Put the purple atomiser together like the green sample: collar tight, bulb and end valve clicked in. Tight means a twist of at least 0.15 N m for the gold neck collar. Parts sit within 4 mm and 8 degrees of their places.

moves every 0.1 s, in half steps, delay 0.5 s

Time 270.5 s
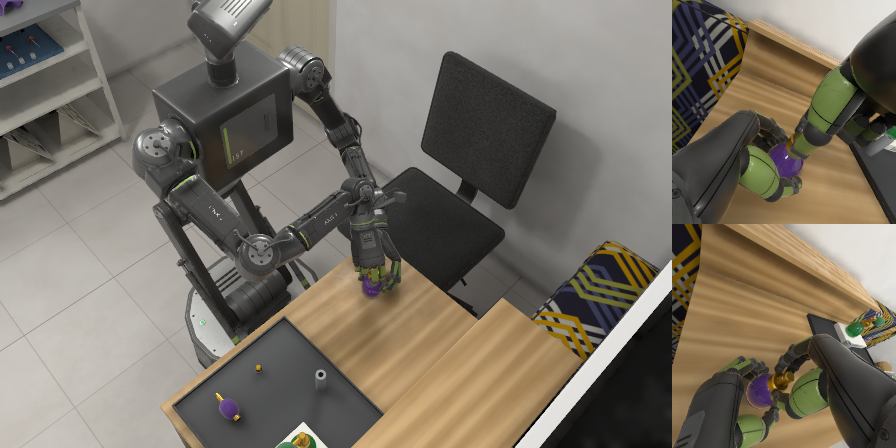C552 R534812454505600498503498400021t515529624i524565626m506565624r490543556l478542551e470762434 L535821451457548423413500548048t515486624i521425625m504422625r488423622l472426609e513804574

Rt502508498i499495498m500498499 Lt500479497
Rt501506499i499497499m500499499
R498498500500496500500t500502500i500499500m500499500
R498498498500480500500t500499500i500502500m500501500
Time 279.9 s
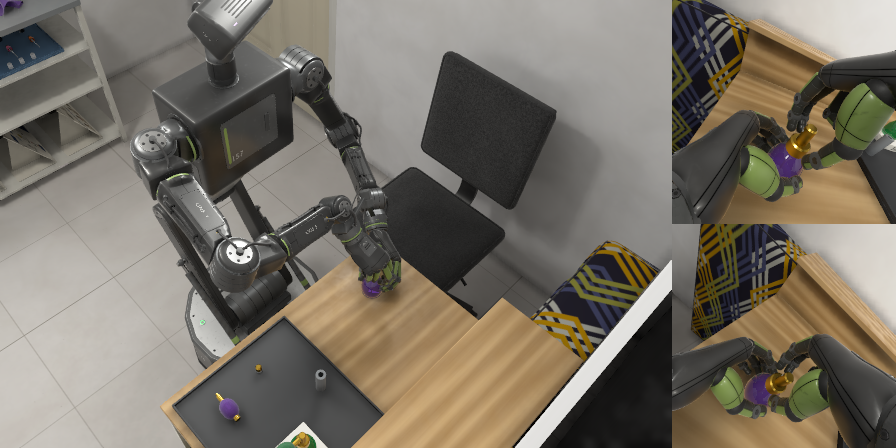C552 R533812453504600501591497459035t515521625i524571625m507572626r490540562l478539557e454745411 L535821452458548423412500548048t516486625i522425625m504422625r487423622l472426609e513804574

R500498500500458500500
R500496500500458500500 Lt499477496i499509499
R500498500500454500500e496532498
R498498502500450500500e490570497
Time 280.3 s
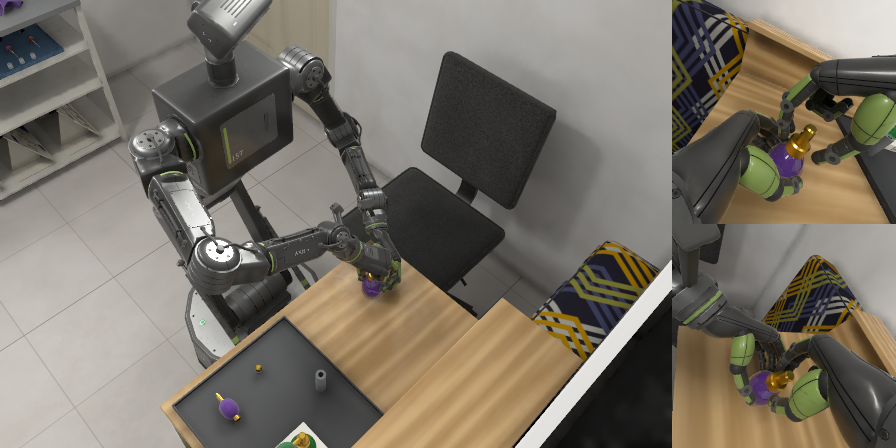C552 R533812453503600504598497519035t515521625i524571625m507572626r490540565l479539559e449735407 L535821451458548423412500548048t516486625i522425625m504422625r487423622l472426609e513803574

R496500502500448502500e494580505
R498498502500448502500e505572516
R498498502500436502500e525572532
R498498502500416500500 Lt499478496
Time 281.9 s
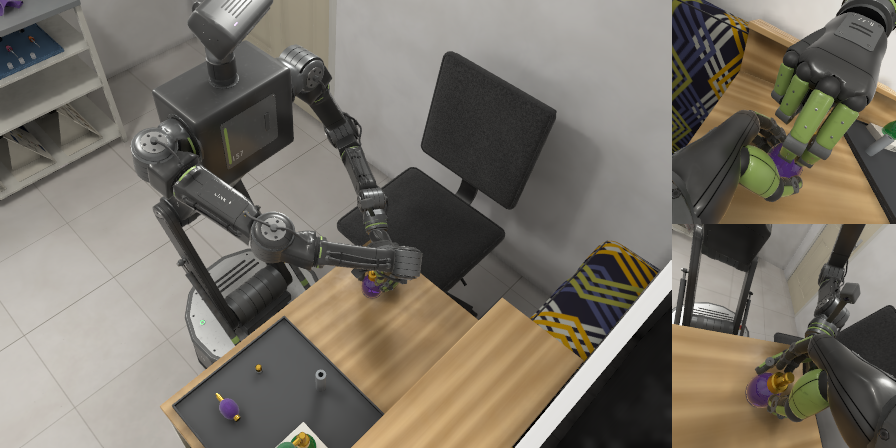C552 R534812453496600502468497595035t515521625i524572625m507572626r490540566l478539560e476751436 L535821452458548423412500548048t515486625i521425625m504422625r487423622l472426609e513804574

R494496499498498500500
R494496499
hold
hold
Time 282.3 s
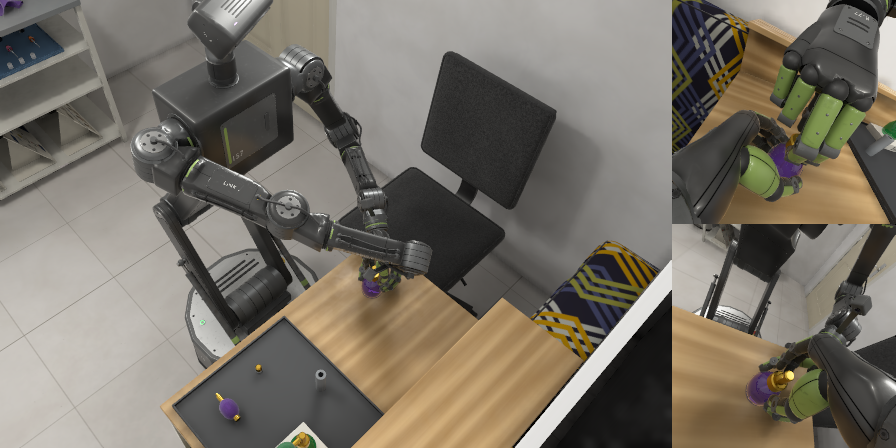C552 R534812453496600502451497587035t515521625i524572625m507572626r490540566l478539560e483748452 L535821452457547423412500548048t515486625i521425625m504422625r487423622l472426609e513804574

hold
R494500501
hold
hold
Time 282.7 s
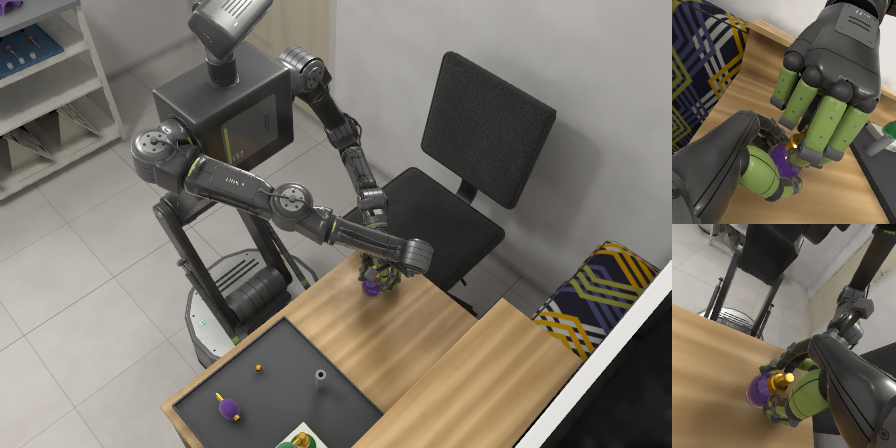C552 R534812453496600501450497587035t515521625i524572625m507572626r490540566l478539560e483748453 L535821452458548423412500548048t515486625i521425625m504422625r487423622l472426609e513804574

Rt500502500i500499500m499498500
Rt500506500i500495500m499494500
hold
Rt500505500i500495500m500495500
Rt501509498i499496499m500495498l500500499
Rt502515496i499493498m500493497r500500497l501500497
Rt501512496i499495498m500494497
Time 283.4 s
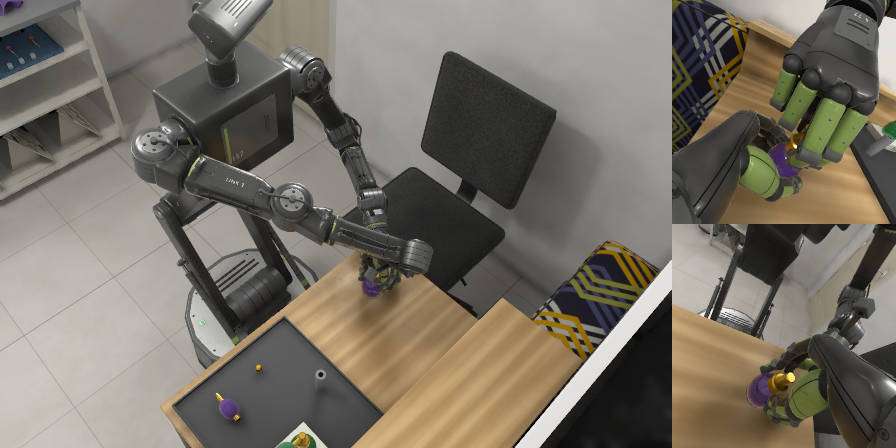C552 R534812453496600501450497587033t515522625i524571625m506571626r490540566l478539560e483748453 L535821452458548423412500548048t515486625i521425625m504422625r487423622l472426609e513804574

R496498500500506500500t501512497i499494499m500493498r500500497l501501497e489510471
R496498500500516500500t500511497r500500497l501501497e468522433
R494498499500522498500t500513497
R492498499500522498500t501514496i499493498m500492497r500500497l500500498
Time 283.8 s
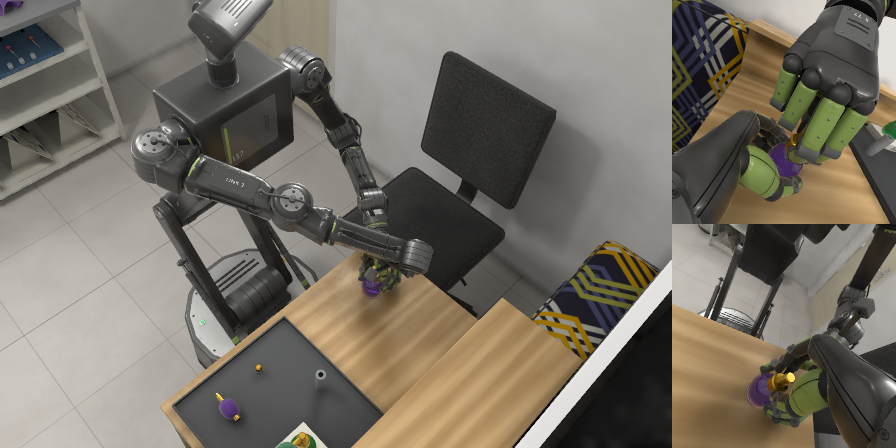C552 R534812453496600501450497587022t515528624i524566625m506566625r490540565l479539558e483748453 L535821452458548423412500548048t515486625i521425625m504422625r487423622l472426609e513804574

R494498501500522500500t502513497i499494498r500500497l500500498e476504460
R496498500502524500500t502511498i499496499m500494498l500500498
R498498500502524500500t502509498m500495498r500501498l500501498
R496500500500524498500t502508498i500497499
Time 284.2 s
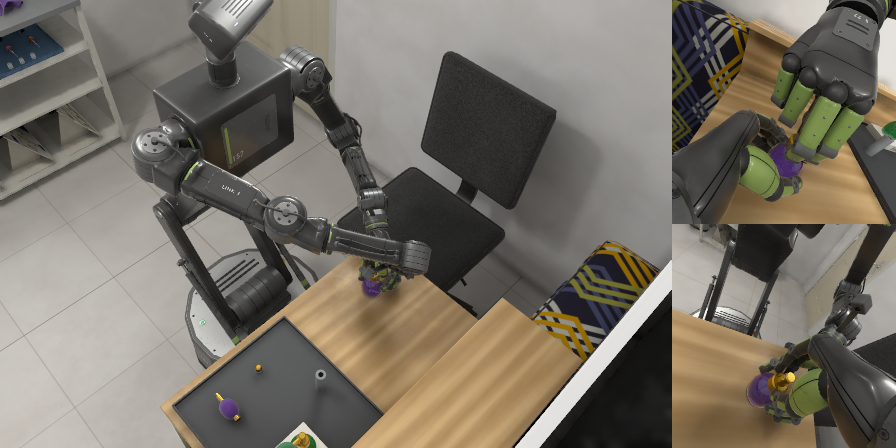C552 R534812453496600501459498591022t514529624i524565625m506566626r490540561l479540555e478752441 L535821452458548423412500548048t515486625i521425625m504422625r487423622l472426609e513804574

R496500500500522498500t502506498i500498499m500496498r499501499e477504470
R496500498500534500500t502505499i500499500m500497499r499502500
R498500498500566500500t502507499m500496499l500500501
R496500496502592498500t502511497i499495499m500494498
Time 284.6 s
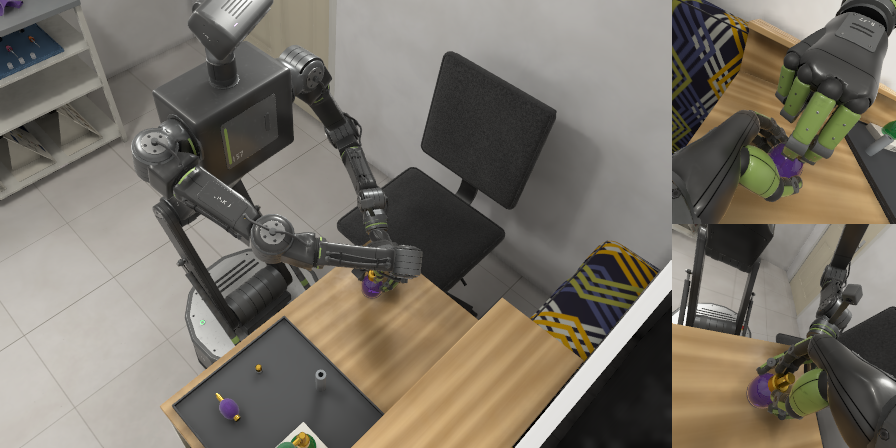C552 R534812453496600502476497597022t514528624i523565625m506566625r491540558l479540552e473754433 L535821452457548423413500548048t515486625i521425625m504422625r487423622l472426609e513804574

R494500497502598496500t502513497i499494498m500493498l500501500e409516426 Lt499479496r502503500
R496502496500596498500t501511497r500500499
R498502498500586498500t501509498i499495499l500501499
R498502498500576498500
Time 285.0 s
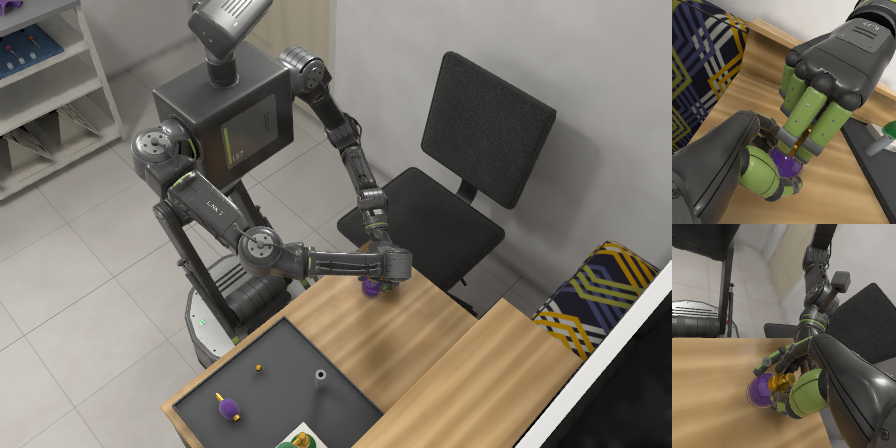C552 R534812453497600502507498600023t515528624i524566625m506566625r490542557l479541552e464756423 L535821452457547423413500548048t515486625i521425625m504422625r487423622l472426609e513804574

R498500496500570498500r500501499e472472474
R496502496500568498500m499494498
R496502498500568498500t501508498
R498502498500568498500t501507498
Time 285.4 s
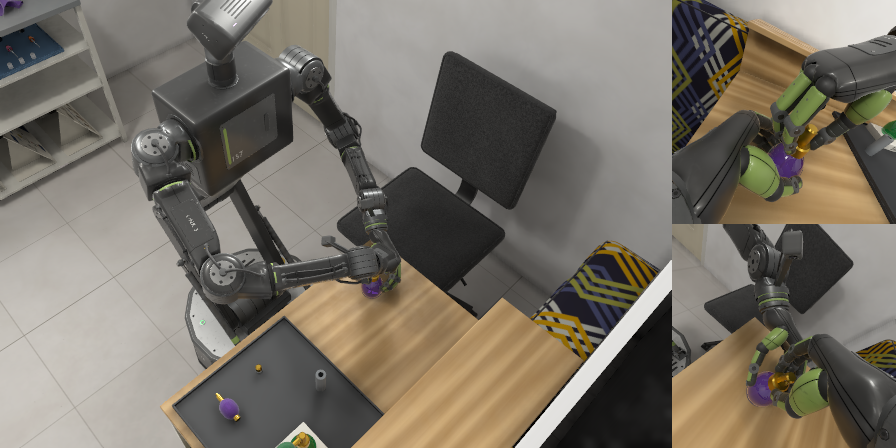C552 R533812453500600504569497572022t515529624i524566625m507566625r490543557l478542552e447757410 L535821451458548423412500548048t515486625i521425625m504422625r489423622l472426609e513804574

R498502498498576500500i499496499m500495499
R498500498498588500500
R498500500498598498500t501510498i499494498m500494498
R498500500498606498500t500510498
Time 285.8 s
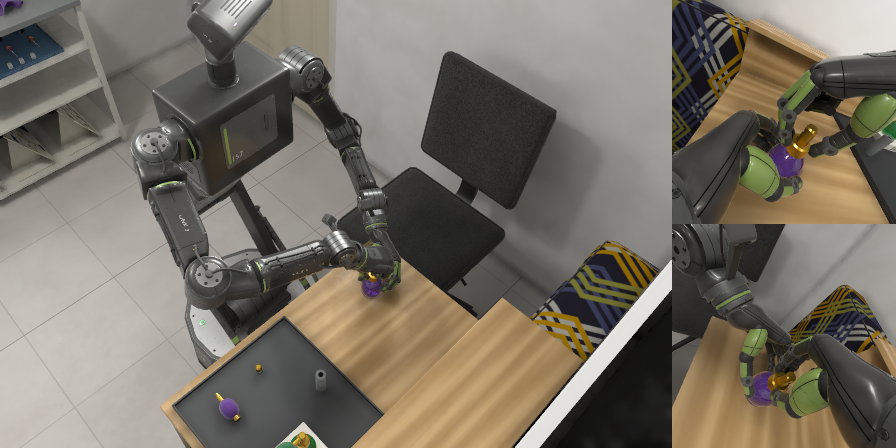C552 R533812453503600505596496529022t515529624i524566626m506566625r490543556l478542551e443754406 L535821451457548423413500548048t515486624i521425625m505422625r489423622l472426609e513804574

R498500500498610498500
R498498500498610498500i499495499e571532578
R496498500498610500500e572518584
R496498502500610500500e575490578
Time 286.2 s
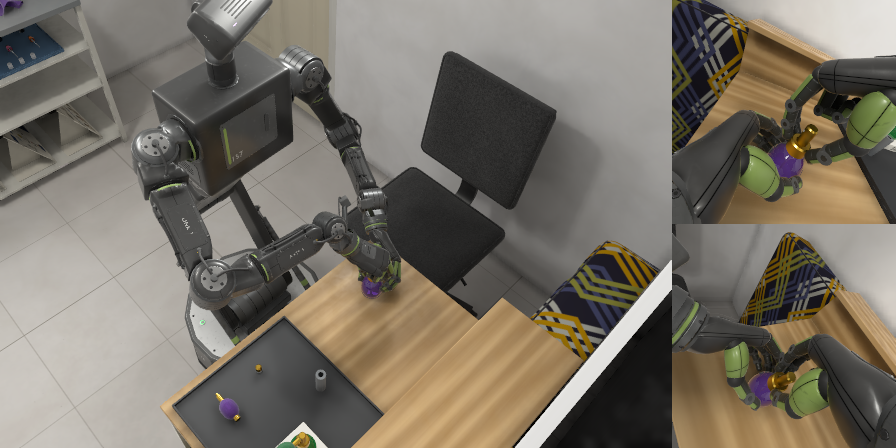C552 R533812453505600503594496467022t516528624i524566625m506566626r490543556l478542551e447762412 L535821451457548423413500548048t515486624i521425625m505422625r489423622l472426609e513804574

R498498502500608500500t501509498i500496499m500496499e582438561
R498498500498606500500i500497499m500497499
R498494498498592498500t500508498
R496494498500552498500t500507498
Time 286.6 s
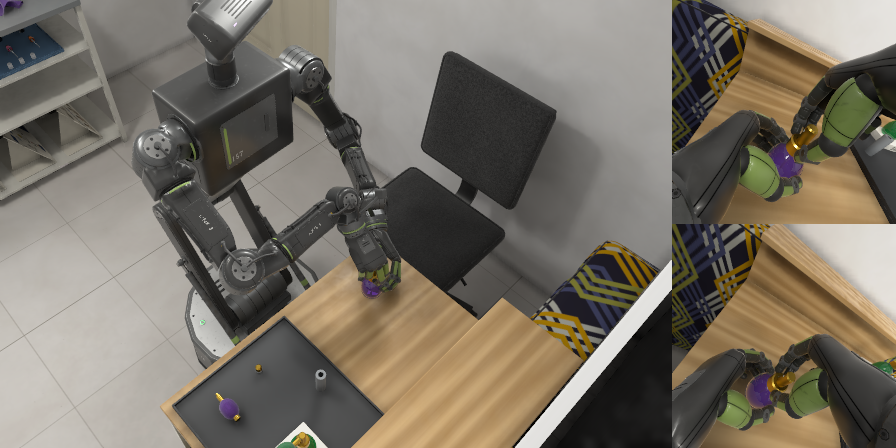C552 R533812453506600499540497408022t515528624i524565625m506565625r490543556l478542551e461770428 L535821451457548423413500548048t515486624i521425625m505422625r489423622l472426609e513804574

Rr500499500 Lt500478496r499504499
R496496498500500500500t501508498
Rt502510498
Rt501506499i499498500m500498500e502492500 Lt501471494i499513497m500510498
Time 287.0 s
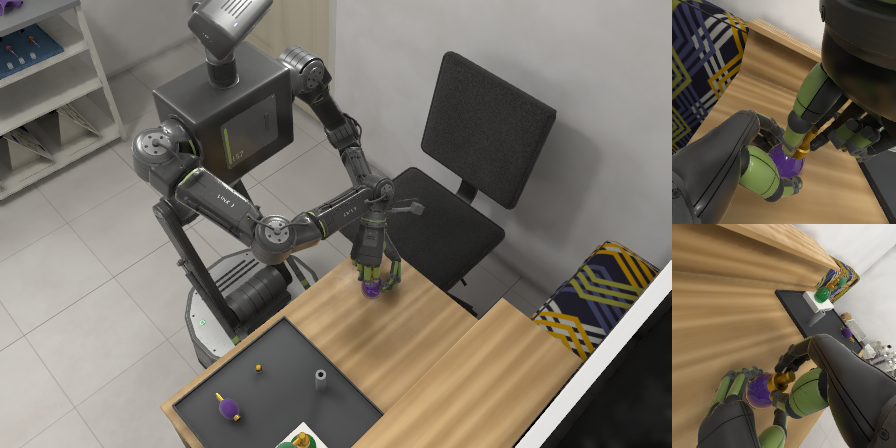C552 R534812453503600495465497406022t515528624i524565625m506565625r490543556l478542551e476755440 L535821451457547423413500548048t515486624i521425625m505422625r489423622l472426609e513805574

R498498500500494500500t500501500i500499500m500499500 Lt502463490i499517496m500512497r501505499
R498498500500478500500t500498500i500502500m500502500 Lm500513497
R498498498500444500500t500496500i500504500m500504500 Lt502462489i499518495l500501500
R496498496500416502500t500495500i500506500m500507500r500500501l500499501e464494437
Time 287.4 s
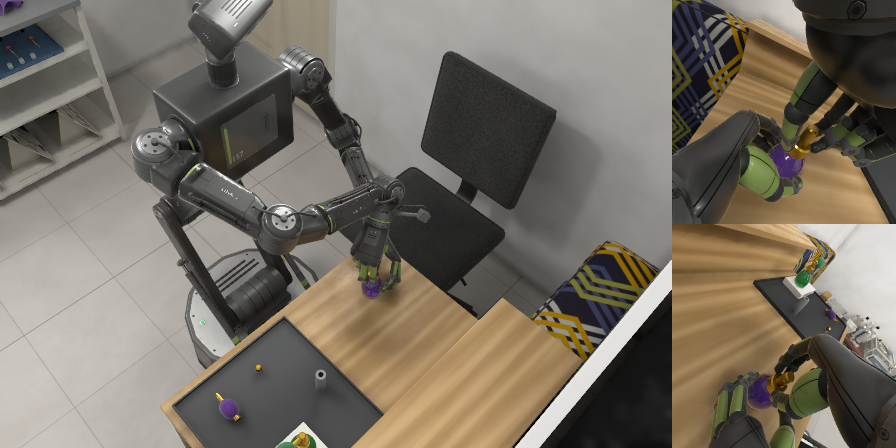C552 R533812453503600495459497409023t514527624i524565625m506565625r490542557l478542551e477754442 L535821451458548423412500548048t515486624i521425625m505422625r488423621l472426609e513805574

R494500499500406502500r500500503l500500503e454500430 L496500500t501464490i499517496
R496500498500406500500r500499503l500499504 L496502500t500466491i499516496
R498498498500406500500t501500500r500498507l501498506e446486431 L498502500t500468492i499515497m500512498
R500498500500406502500t500501500l501498503 L498504500t500470493i499514497r500504500
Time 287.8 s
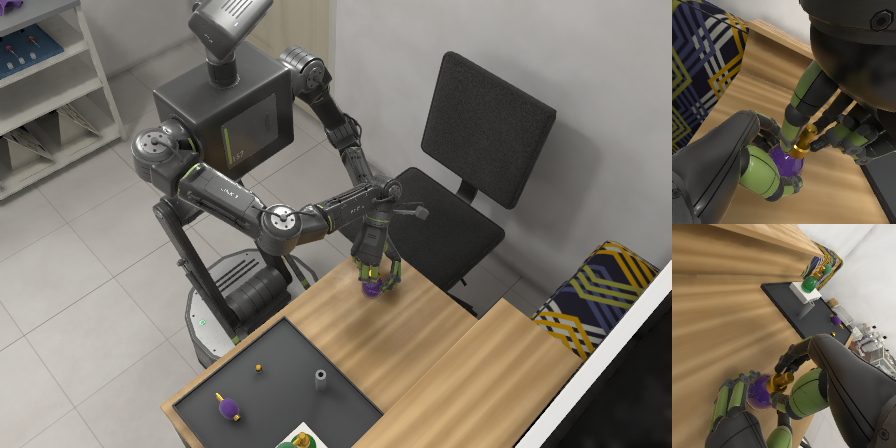C552 R534812453504600495478496402028t515524625i524567625m506567626r490542557l478542551e476752437 L535821452458548423412500548047t516485625i521425625m504422625r488423621l472426609e513804574

R500500500500404502500t500501500r500499505l500500502 L498506500t500471494i499513498m500511498
R500500498500404502500l500500502e437472441 Lt499472494i499512497
R498498496500406502500 L496506500t499473495
R500496496502422500500e457464464 Lt498474495i499512498m500510498
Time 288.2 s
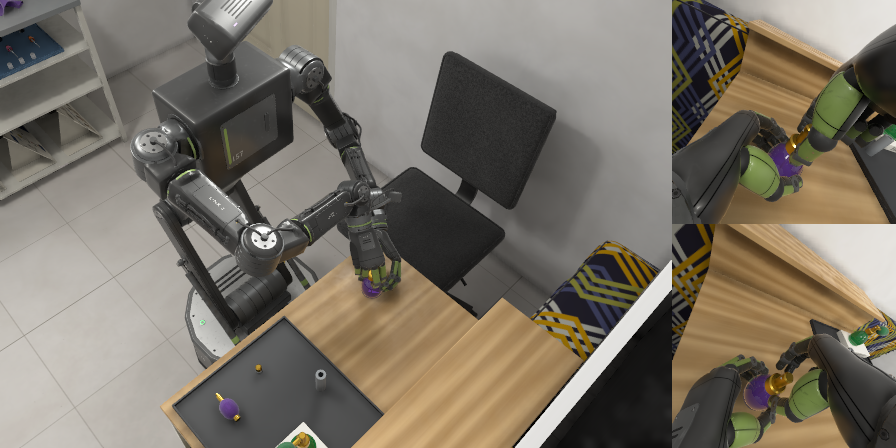C552 R533812453506600498548496412036t515521625i524571625m506572626r490541561l478541556e465750422 L535821452458547423412501548047t516485625i521425625m504422625r488423621l472427609e513804574

R500498498502458498500 Lt499471494i499513498m501511498
R500498500502488498500 L496506500t499469492i499514497r501505499
Lt499468492
hold
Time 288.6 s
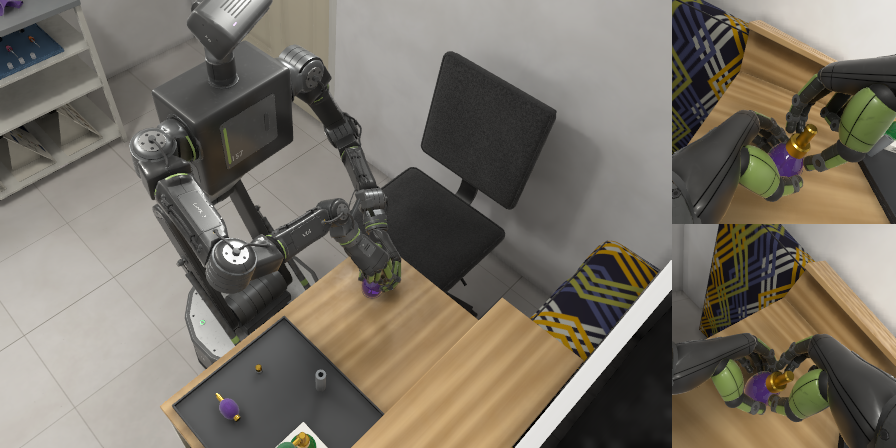C552 R533812453504600501594496466035t515522625i524571625m506572626r490540566l478540559e452745410 L535821452458547423412501548047t516486625i521425625m504422625r488423622l472427609e513804574

Lt499467491i499515496m500512497
hold
R500498498 Lt498467492
hold
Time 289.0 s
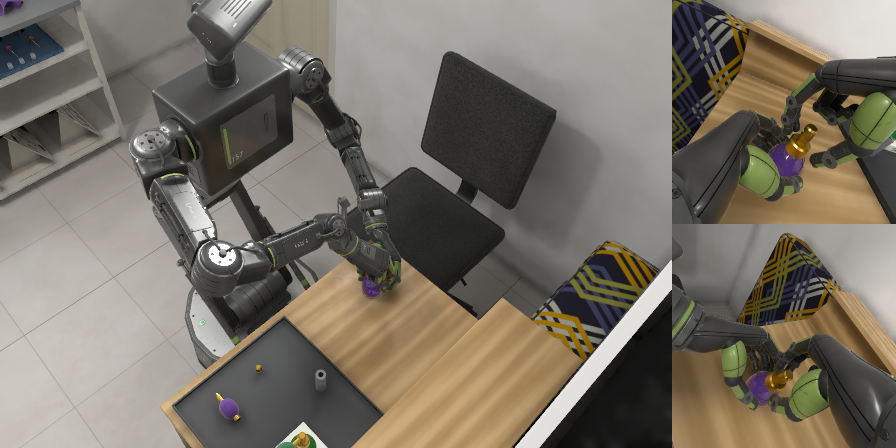C552 R533812453505600503599495484035t515522625i524571625m506572626r490540566l478540559e450742408 L535821452458547423412501548047t517486625i522425625m505422625r488424622l472427609e513805574

R500498500
hold
Lt498469493i498514498m500511498r500504499
Rt500504500i499496500m500496500
R496498504t500506500i499495500m500494500
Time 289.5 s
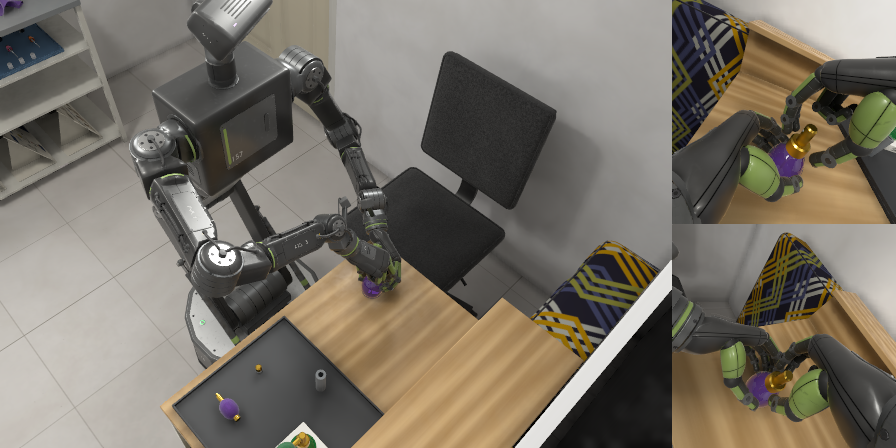C552 R533812452505600503599495484035t515522625i524571625m506572626r490540566l478540559e450742408 L535821451458547423412501548047t516486625i522426625m504422625r488424622l472427609e513805574

R495500507i500495500 Lt498471494i499513497
R497500506t500505500i500495500m500494500 Lt497472494i499512497m501510498r500503500
Rt500503499i500498499m500498499 Lt497473494
Rt502516496i499492498m500493497r500500498l501500499 Lt497472494
R496500500500502500500t504528490i498487496m499487494r500500497l501500497 Lt498469493i499514497m500511498r501504499
R496498502500528500500t504529489i498486495 Lt498467492i499515497r501505499
